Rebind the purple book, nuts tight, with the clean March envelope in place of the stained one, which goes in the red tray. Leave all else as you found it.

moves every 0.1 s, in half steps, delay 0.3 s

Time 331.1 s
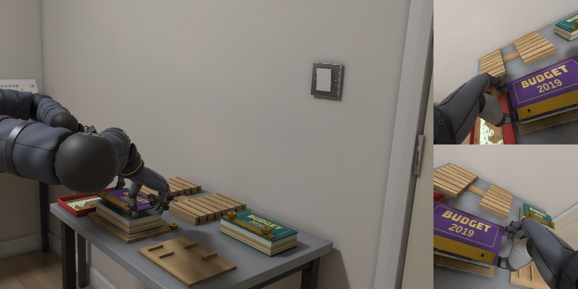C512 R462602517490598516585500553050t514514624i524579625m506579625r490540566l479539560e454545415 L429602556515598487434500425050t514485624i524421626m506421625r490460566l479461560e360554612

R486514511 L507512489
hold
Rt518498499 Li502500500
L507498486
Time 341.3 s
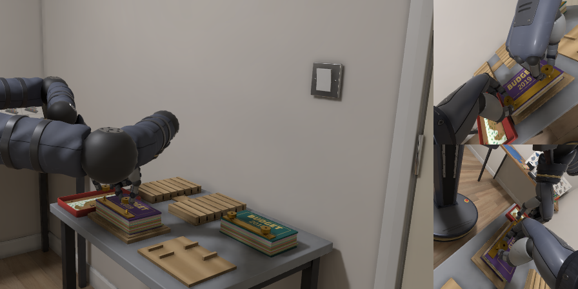C512 R448595520500600500416500555009t515530624i515564625m507545563r490543556l478542551e458546432 L429595543500600500416500446010t515471624i516436625m507456565r490458558l479459552e375539603

R503518500t501504499i501495499 L494520502500498500500t500490498i501510497m500499499r500500499l500500499
R502520499500496500500t500503499i500496499m500500502r500500501 L497520503500494500500t500492498i501509497m500500497r500500497
R500516500500492500500t500502499i500497499r500500502l500499501 L500514500500490500500t500494498i501507498
R501508502500484500500i500498499m500500502l500499502 L503508500500484500500t501495499i501505499r499499499l500499499
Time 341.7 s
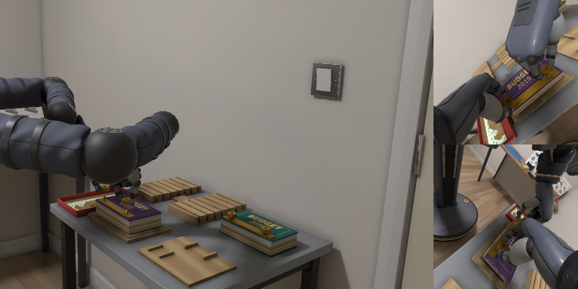C512 R448596520500600500416500555009t515530625i515564626m507544566r490541559l479541554e458547432 L429597543500600500416500446009t515470624i515436626m507456569r490459561l478460556e375541603

R501504502500478500500m500500502r500499502 L501506502500478500500t500496499i500504499
R497502503500472500500t500502500m500500503r500499502l501500502 L498504501500472500500t500494499i500505499m500500501r500500501l501500501
R496502501500468500500t500506499i501494499m500500501r500500501l501500501 L496502501500470500500t500495499e521496478
R497500500500468500500t501511497i502489497m500501499r500501499l500500499 L496500498501468502500t500496499i501504499e525476477
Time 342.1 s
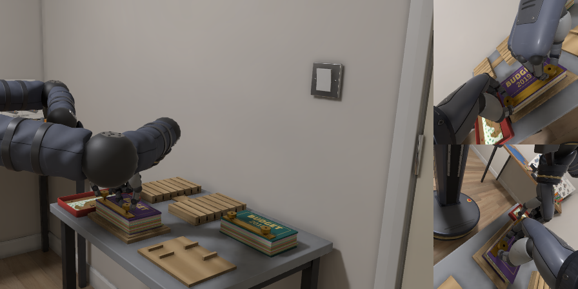C512 R449599520500600500413500549010t515529624i515564625m507543568r490541561l478540555e458548434 L429599543500600500420500440009t515471624i515436625m507456566r490458558l478460553e376542602

R499502496500468500500t501514496i502487496m500500497r500500497l500500498 L499500496501468502500i501504499m500500502r500500501l500500501e528470471
R502502496500468500500t500510497i501490497m500500497r500500497 L502502496501468502500t500497499i501503499r500500502e525472471
R503498500500468500500t501507498i501493498m500500497r500500497l501501498 L503500497500468500500t500498500m499500503r500501502l500501502e521470475
R500502503500470500500t501506499i501494499m500500497l501501498 L500502500500470500500t500497499e516472479
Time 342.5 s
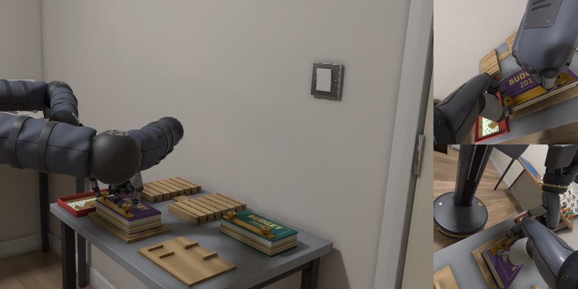C512 R448600520500600500404500529009t515530624i516564625m507544569r490541562l479540556e458549440 L428600543500600500435500424009t515470624i515436625m507456567r490458559l479460554e380541597

R498502504500476500500t501505499i501495499m500501498r499501498l500501498 L500502503500476500500t501492498i501508498m500500501e512472483
R498502501500484500500t500505499i500496499m500501500r499501499 L500500503500484500500t502488497i501512497m500500498r500499498l500499498e510478484
R497504500500490500500t499504499i500497499m500500502r500500501l500500501 L497502500500490500500t502486496i501513496m500500497r500500497l501499498e507484489
Rt499503499i500498499r500500502 Lt503486496m500500497r500500497l501499498e503494495
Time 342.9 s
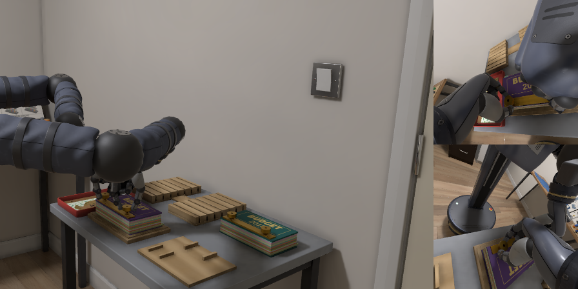C512 R449600520500600500400500503009t515529624i516563625m507544565r490541558l479541553e459549447 L429600543500600500457500410010t514471624i516436625m506457570r490459562l478461556e386534591

Ri500498500m499499503r500500503l501499502 L500502500500498500500t503489498i501510498m500500497r500499497l500499498
Rt499503499i500499500m499500503l501499502 Lt503492498i501507498m500500497
Rt499508499i501494499 Lt503494499i500505499m500499498l500499498
R500500500500504500500t499509498i501492498m500501499r500500499l500500499 L498502501500506500500t503496499i500503499m500499500r499500500l501500500
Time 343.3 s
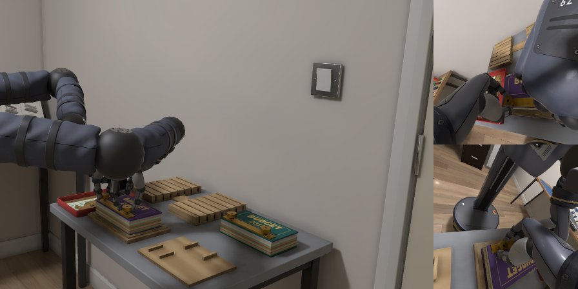C512 R449601520500600501400500497010t516529624i515564625m507544566r490542559l478541554e458549448 L429601543500600500462500407008t514470624i515437625m506457566r490459559l479460554e387532589

R500500500500524500500t499507498i501494498m500500497r500500498 L500502500500524500500t503497499m500500503r499500502l501501502
R500502500500548500500t499505499i500496499l500501498 L500502500500548500500i500502500m500500504r500501503
R500500500500574500500t500504499i500497499m500500499e498500432 L500502500500574500500t502497500m500500504r500501503l500501503e462476542
R500500500500592500500i500498500m500500501r500500501l501500501 L500500500500592500500t501496499i501504499m500500503r500501503
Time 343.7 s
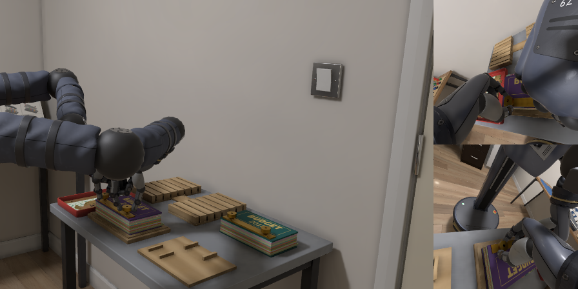C512 R449601520500600500400500500009t515529624i515563625m506544568r490541560l479540555e459549446 L429601543500600500459500409009t514470624i515436625m506456564r490458557l479459552e386532590

R502500499500604500500t502503500m500500502 L500500500500604500500t499496500r500500501e431478564
R500500500500606500500i500498500m500500503r500500502l500499502e486486413 L500500500500606500500t499497499i501504499r500500501
R500500500500598500500t502502500m500500503r500500502 L500498500500598500500i500503499
R500500500503590500500l500500502 L500498500497590500500t499498499m500500501r500500501l501500501
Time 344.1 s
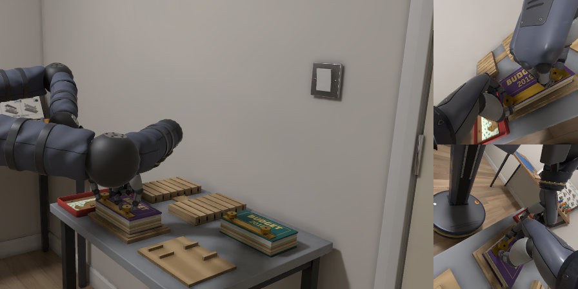C512 R449601520501600500412501547010t514529624i515564625m506544566r490541559l478541554e458549435 L429601543500600501422500438010t517471624i515435626m507456569r490459561l478460555e379528598

R500500500503580500500t501502499i500498499m500500502r500499502e489476462 L500500500497582500500t499499500r500500501e452482527
R500500500500570500500l501500501 L499498498499570498500t499496499i501508498e471464509
R499500498498564501500m500500502e497498490 L499498498500564500500t500491498i502512497m500500499r500500499l500500499
R499500498500562500500t501503499i500496499r500500501 L497500500498562501500t500487497i503515496m500500497r500500497l500500498
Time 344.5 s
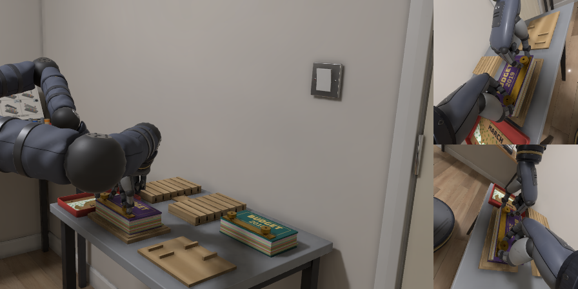C512 R449601520501600500472500596010t514529625i515565626m506544570r490541562l478540556e455545418 L429601543499600501401499513010t516470624i515434625m507456570r490459562l479460556e362524610

R500500500500558500500t502507498i501493498m500500499r500501500 L500498500499556498500t500488497i502515496
R501500502500552500500t503512497i502487496m500500497r500501498l500500498 L501498502499550498500t500491498i502512497m500500497r500500497l501499498e498516507
R500500500500550500500t503518495i503481494r500500497 L500498500500548500500t500494498i501509498m500500497r500499497l501499498e494556521
R498498501500550500500t503523493i504477492m500500497r500500497l500500498 L500500500500550500500t500495499i501507499l500499498e493582524
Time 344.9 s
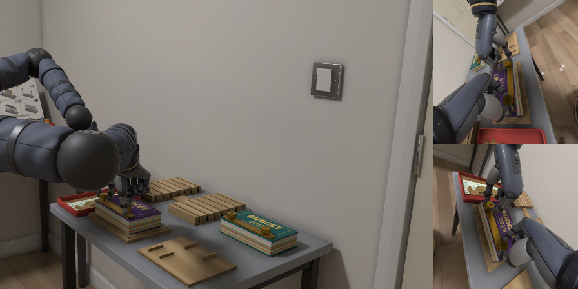C512 R449601520500600499513501599010t514529624i515565625m506543571r490540563l479540557e454544416 L429601543499600501415499553008t516469624i515435625m507456569r490459561l479460556e361517609

R498498501500558500500m500500497r500500497l501501498 L500500500500558500500t499496499i500505499m500499499e497596518
R498500501500574500500t502518494i502482494m500500497l501501498 L500498500500574500500t499497499m500500501r500500501l500500501
R498500501500586500500t503513496i500487496m500500497r500501497l500501498 L498500501499588498500t499497499i501504499m500500503r500500502l500501502e528590484
R500500503499590498500t504510497i500491497l500500498 L498500501499592498500t499498500i501504499m500500503r500501503
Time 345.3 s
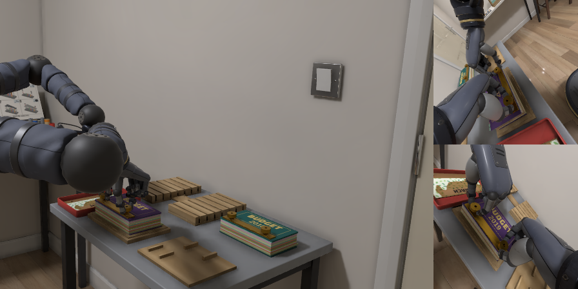C512 R449601520500600500549500587008t515530624i516563625m507543568r490541561l479540555e455546419 L429601543500600501439499579009t516470624i515436626m507456565r490458558l479459553e360526612

R501500502499586498500t503506498i501494498l500500499 L498500501500586500500t499498500i500503499
R500500500500556500500t500503500i500498500m500500501r500500501 L500500500500558500500t500499500i500501500m500500499r500500499
R498500501498524501500t499501500i500501500l500500501 L500500500500524500500t501501500i500499500m500500498l500499499
Rt499500500i500502500r500499501 L498500501502506499500t501502500i500498500
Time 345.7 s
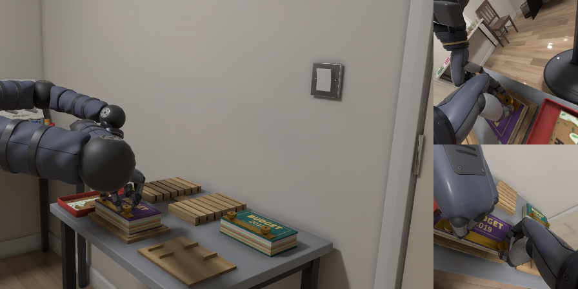C512 R449601520500600500593500538009t514529624i516563625m507544564r490542557l479541552e458551438 L429601543500600500502500600010t515470624i515434626m507456568r490459560l478460554e368545608

Rt500498500i500503500 Lt500504500i500497500
R500500500t501496500i500504500 Lt500505500i500496500
R500500500500500500500t502495500i500504500m500501503r500500503l500500502 Lm500501503r500500502l501501502
Rt502497500m500500506r500500504 Lm499500506r500500504l501502503
